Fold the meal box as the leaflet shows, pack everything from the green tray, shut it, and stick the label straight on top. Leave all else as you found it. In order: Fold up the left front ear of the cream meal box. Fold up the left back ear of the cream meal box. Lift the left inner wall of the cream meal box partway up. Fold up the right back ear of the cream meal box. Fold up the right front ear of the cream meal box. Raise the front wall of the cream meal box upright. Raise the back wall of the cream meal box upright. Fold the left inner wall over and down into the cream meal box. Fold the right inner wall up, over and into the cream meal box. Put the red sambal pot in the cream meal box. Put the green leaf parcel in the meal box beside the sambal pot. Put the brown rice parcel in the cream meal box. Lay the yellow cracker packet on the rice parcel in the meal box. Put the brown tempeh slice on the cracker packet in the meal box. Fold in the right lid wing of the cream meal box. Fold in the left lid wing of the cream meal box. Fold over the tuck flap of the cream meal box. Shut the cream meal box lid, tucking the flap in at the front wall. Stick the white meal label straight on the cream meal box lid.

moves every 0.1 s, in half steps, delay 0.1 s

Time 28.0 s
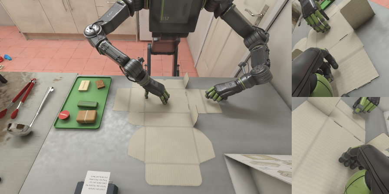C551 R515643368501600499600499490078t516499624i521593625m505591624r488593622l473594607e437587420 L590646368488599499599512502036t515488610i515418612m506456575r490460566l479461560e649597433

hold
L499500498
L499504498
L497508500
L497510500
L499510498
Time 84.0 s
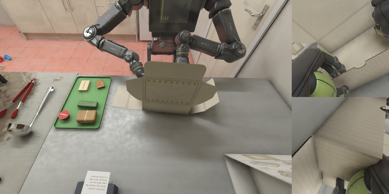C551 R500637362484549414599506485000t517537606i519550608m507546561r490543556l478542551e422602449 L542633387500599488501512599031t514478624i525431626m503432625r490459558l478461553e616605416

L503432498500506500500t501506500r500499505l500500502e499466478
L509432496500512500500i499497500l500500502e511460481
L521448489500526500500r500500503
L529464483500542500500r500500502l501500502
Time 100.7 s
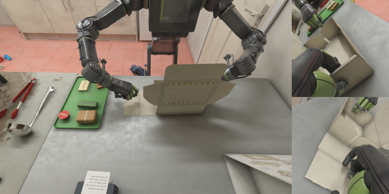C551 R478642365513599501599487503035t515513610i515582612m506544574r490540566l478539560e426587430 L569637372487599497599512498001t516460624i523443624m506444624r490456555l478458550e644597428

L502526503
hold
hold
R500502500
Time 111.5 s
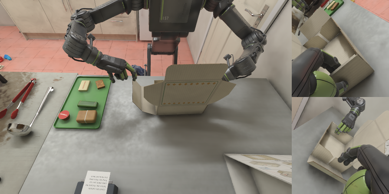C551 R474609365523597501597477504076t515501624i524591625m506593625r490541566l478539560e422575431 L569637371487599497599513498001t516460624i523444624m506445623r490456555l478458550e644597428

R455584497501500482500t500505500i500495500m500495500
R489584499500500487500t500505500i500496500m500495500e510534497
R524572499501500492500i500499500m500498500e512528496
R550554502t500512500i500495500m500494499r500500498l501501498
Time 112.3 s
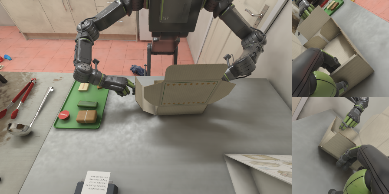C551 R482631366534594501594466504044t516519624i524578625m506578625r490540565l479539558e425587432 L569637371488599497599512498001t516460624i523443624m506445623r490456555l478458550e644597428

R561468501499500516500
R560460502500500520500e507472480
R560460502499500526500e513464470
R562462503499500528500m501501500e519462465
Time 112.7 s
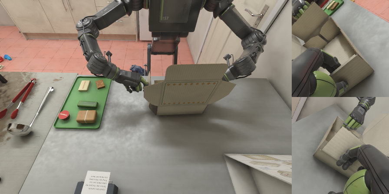C551 R492625367521598501598478504054t515512625i524582626m506581625r490540566l479539560e426584430 L569637371488599497599512498001t516460624i523443624m506445623r490456555l478458550e644597428

R565470503499500528500
R565478503499500526500
R562490503501500517500
R554500501m500502501
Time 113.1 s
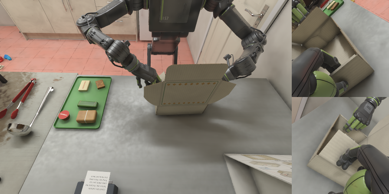C551 R505620368502600500600498504055t515512625i524581626m507581625r490540566l479539560e432577421 L569637371487599497599513498001t516460624i523443624m506445623r490456555l478458550e644597428

R531504501m500501501
R511502501500500500500i500503500
Ri500503500m499500500
Ri501503500
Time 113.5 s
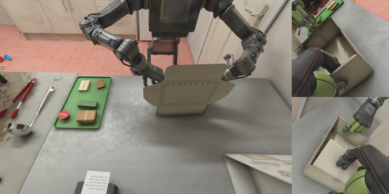C551 R511620368500600500600500504054t515512625i523580625m507582626r490540566l479539560e435576418 L569637371488599497599512498001t516460624i523443624m506445623r490456555l478458550e644597428

R502502499t500506500i501495500m500494500
R502508499499500498500t500512500i500488500m500488500
R502516499499498496500t500512500i500488500m500487500
R500520500501498494500t500511500i500488500m500487500
R500520500501500494500t500510500i500495500m500494500
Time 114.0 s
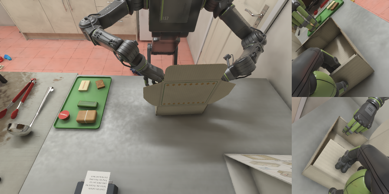C551 R511622369503600500600497505032t515523625i524569625m506570626r490540566l479539560e435578419 L569637371487599497599512498001t516460624i523443624m506445623r490456555l478458550e644597428

R501520502501500494500t500504500i500495500m500495500
R500522503501498494500i500499500m500499500
R500524500501498494500t500506498i499496499m500496499r500500499l500500499
R500524500t501514496i499492498m500494498r500500497l500500497
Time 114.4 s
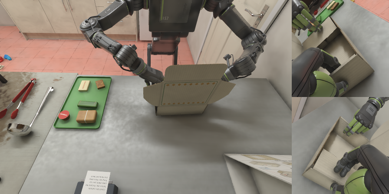C551 R512625369508600500600492505019t515529625i524564625m506562624r490540566l479539560e435581420 L569637371487599497599512498001t516460624i523443624m506445624r490456555l478458550e644597428

R498528501502498499500t502519494i499490497m500493498l501500497
R498534501502498499500t501517495i499492498r500500497
R497542502503498500500t501514496i499494499m500495500r500500497l501501498
R497550502503498500500t501508497i500497499m500499501l500500498e501514504
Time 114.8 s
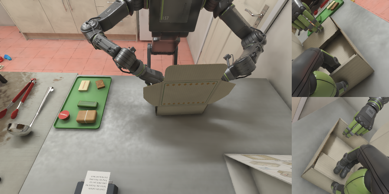C551 R513626369511599499599489506014t515531624i523561624m506559622r490540563l479539557e435582420 L569637371487599497599512498001t516460624i523443624m506444624r490456555l478458550e643597428

R498558504t500505499i500499500m500500502r500501497l500500498 L502530503
R498564504504498505500l500501499
Rm500502503r500501499
R492562503r500500501
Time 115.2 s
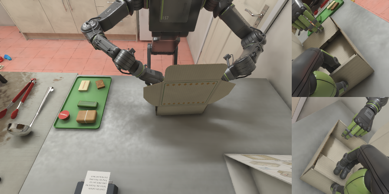C551 R514626369515599499599485507014t515527625i523558623m506556621r490541559l479540554e435583420 L569637372487599497599513499001t516460624i523443624m506444624r490456555l478458550e643597427

R500504493500500500500l500500501 L500502493500500500500
Rl500499501
hold
Rt501505499i500498500m500498500r500500501
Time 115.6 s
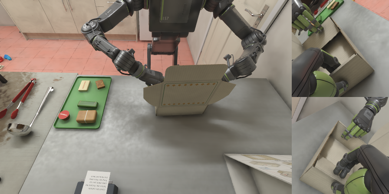C551 R514627368516599500598484507012t515533624i523559625m506560624r490541561l478540555e435584421 L569636370488599496599512498001t516460623i523443624m506444624r490457556l478458551e644597428

Rm500497500
R501502504t500506498r500501499l501500499
R500506503501500502500t500507498i500497499m500496498r500501498l501501498
R501510502t500503499i500499500m500498499r500501497
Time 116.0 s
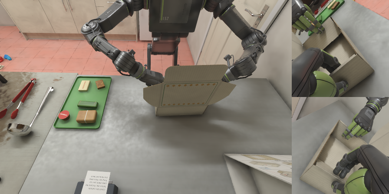C551 R514627368515599499599485507010t515534623i523558625m506559625r490541560l479540555e435584421 L569636370487599496599512498001t516460623i523443624m506444624r490456556l478458551e644597428

R501514502501500502500t500501500m500499500r500500499
R501516502500500503500i500501500l500500501
R501514502500500503500t501500500m500501500r500499502l500499502
R501512502501500502500t501500500i500501500m500501500r500499503
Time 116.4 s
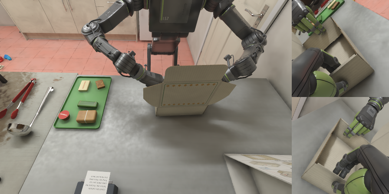C551 R514629368514599500599486507010t515533624i524558625m506558625r490542559l479541553e435584420 L569636370487599496599513499001t516460623i523443624m506444624r490456556l478458551e644597428

R501512502501500502500l500499502
R500514500r499500502l500500502
R500514500500500503500r499500502l500500502
R500512500t500501500r500500502
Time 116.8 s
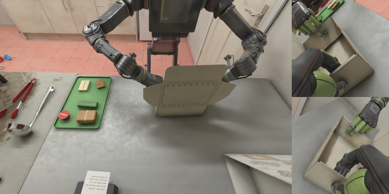C551 R514632368513599500599487507014t515531624i524560625m506560625r490541562l478540556e436585420 L569636370487599496599513498001t516460623i523443624m506444624r490456556l478458551e644597428

R498510501501502502500l501500501
Rt500501500r500500501
hold
Rr500500501l500500501
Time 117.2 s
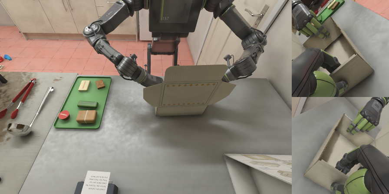C551 R515633368512599501599488506015t515530624i524560625m506560625r490541564l479540558e436586420 L569636370487599496599513498001t516460623i523443624m506444624r490456556l478458551e644597428

hold
Rt501508498i499496499m500496499 Lt502479490m499509495
R494504499t501517495i499492498m500492497r500500498l500500498
R493504500t502525491i498488496m499488495r500500497
R491504502t502525491i498488496l501500498
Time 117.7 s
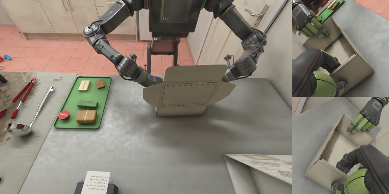C551 R514634368512599501599488506010t515533624i523559625m507559624r490541563l478540557e436586420 L569636370487599496599513498001t516460623i523443624m505444624r490456556l478458551e644597428

R493504500m499489495r500500497l501501498
Rt503521492r500501497l501501498
R497504500500500500500l500500498
Rr500501497l500500498
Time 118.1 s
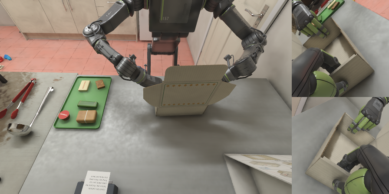C551 R513634368512599501599488507004t515537623i523556624m506557624r490542559l479540554e436586420 L569636370487599496599513498001t516460623i523443624m505444624r490456556l478458551e643597428

hold
Rt502518492r499501498l500501498
hold
hold
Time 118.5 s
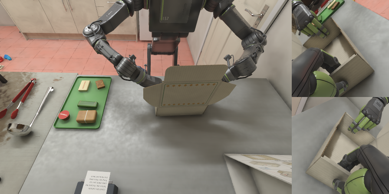C551 R513634368512599501599488507003t515538622i523556624m506556624r490544557l478541552e436586420 L569636370487599497599513498001t516460623i523443624m505444624r490456556l478458551e643597428

R500504500
Rt502515494r500499499l500501499
R500508500t501513496i499493497m500493497
R500514500t501511496i499494497m500494497
R498520501t501510497i499495498
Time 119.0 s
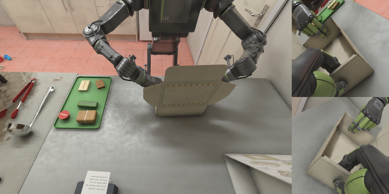C551 R513634368512599500599488507002t515538622i523555624m506555624r489544556l478542551e436586420 L569636370487599496599513498001t516460623i523443624m505444624r490456556l478458551e643597428

R498526501t501510497i499496499m500496498
R497530500i500497499m500497499 L500504503
R496534501
R494536502 Lt501479491i498509496
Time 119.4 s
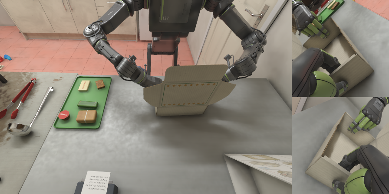C551 R514635367512599499599488507003t516536623i523554624m506554623r489544555l478542551e437587420 L569636370487599496599513498001t516460623i523443624m505444624r490456556l478458551e643597427

R494538502i499499499
R494540502t501511497i499499500
hold
R492542503
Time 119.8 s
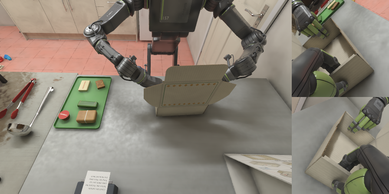C551 R514635367512599497599488508003t516535623i522553623m506553623r489544555l478542551e437587420 L569636371487599496599513498001t516460623i523443624m505444624r490456556l478458551e643597428

R492542503508502501500m500499500
hold
hold
hold
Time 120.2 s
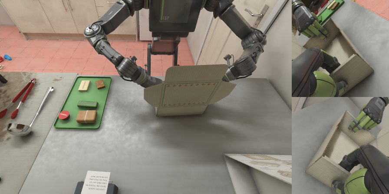C551 R514636367512599497599489508003t516535624i522553624m506553623r489544555l478542551e437587420 L569636371487599496599513498001t516460623i523443624m505444624r490457556l478458551e643597428

R492538503
R492540503
R494528505t500506498 L499498498t500488496i499505498m500505498
R494500505t500501500m500501500r500500501 L500486497t500499500i500501500m500501500
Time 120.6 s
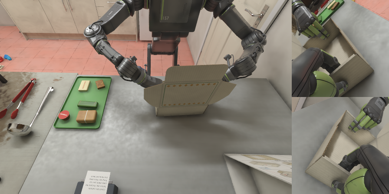C551 R514636367512599497599489508003t516535624i522553623m506553623r489544555l478542551e437587420 L569636371487599496599513498001t516460623i523443624m505444624r490457556l478458551e643597428

R494484505t500498500i500502500m500502500 L501480494t500502500i500498500m500498500
R495484504t500496500i500504500m500504500 L502484499t500504500i500496500m500496500
R498488504t500490500i500510500m500512500r500499501l500499501 Lt500512500i500490500m500491500r500501502l500501501
Rt500479501i501524501m500521501r500498503l501498503 Lt500516500i500484500m500484500r500502503l500501503
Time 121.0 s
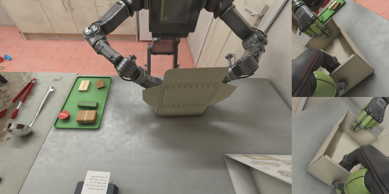C551 R513634367511599501599489507010t515532624i522557624m506557624r489544556l478542551e436586420 L569634370488599497599512499008t516463624i523439624m505440624r490457556l478459551e644596427

R500486503t500479501i501524502m500525502r500498506l501498506 L500486503i501490501m501489501r500503504l501502506
R500468500i501518501r500499504l501499503 L501464502i501497501r500502506
R500452500l500500502 L502442503500498500500t499503501r500500504l501500502
R500446503r500500502l500500502 L508432507502494499500i500501500r500500502l500500502
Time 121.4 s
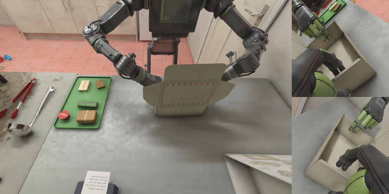C551 R513629367512599501599488506057t515511625i523582625m507583625r490542561l478540556e436584420 L570629370487599497599513499035t516477624i524428625m506428625r490460562l478461556e645593426

R500446503i500501500 L521430511502484496500r500500502
R502448503r500500502e498474494 L543434513501468494500r500500502
R491450502500510503500r500500502l501500502e488470501 L559442515502454493500r500500502l501500502
R463452498502534509500e466466521 L566450520505448494500r500500502
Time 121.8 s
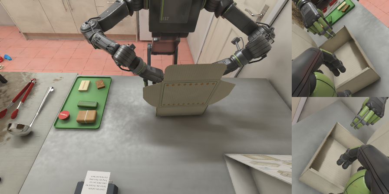C551 R513618368511599501599489506059t515509625i524584625m507584625r490542564l478540558e434578420 L576615372491600496598509516036t515479625i524428625m506428625r490460564l478461558e653586431

R436458496503552513500e453460534 L566456520504448492500
R421464492503560513500r500499501l500499501 L565456519504448492500
R411472485503560510500 L551464514502458493500
R396486476502556506500 L526482508502478496500
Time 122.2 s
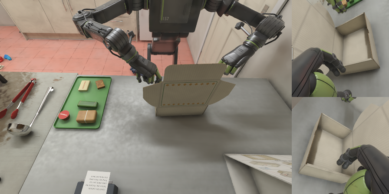C551 R501611366503600500596497473060t515509625i524584625m507584625r490541565l479539559e426572426 L589606375497600497587504549036t515479625i524428625m506428625r490460566l479461559e661580440

R384498470500554503500
R377504468498554501500 L500500500
R377504468500552500500
R378504470500552500500e476488538
